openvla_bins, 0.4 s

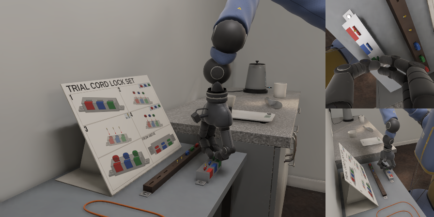R 163 147 844, 5 96 28, -42 -24 88, 0, tips 0 -10 159, 15 8 160, -15 6 160. Camera 334, 1 -98 -18

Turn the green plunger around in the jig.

128 128 128 128 128 128 13 128 124 128 128 132 128 128 134 128
